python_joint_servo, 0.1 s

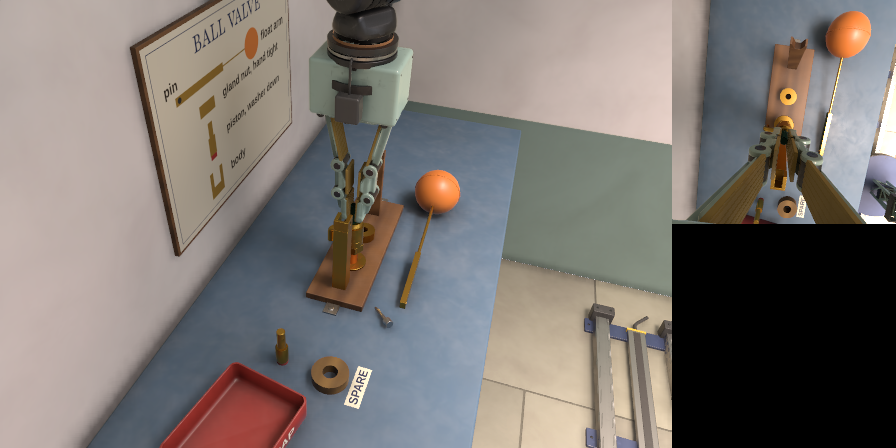R joints 33 49 84 0 47 57, 781 -486 134, 0 0 -100, -100 0 0, 10. Torso joints 163. Camera 596 175 645, 24 -74 -63, -95 -32 2
arm.servo_j([0.573, 0.859, 1.466, -0.004, 0.815, 0.997])
arm.gripper.move(0.010)
torso.move(0.163)

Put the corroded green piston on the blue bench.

arm.servo_j([0.573, 0.847, 1.466, -0.004, 0.826, 0.997])
arm.gripper.move(0.000)
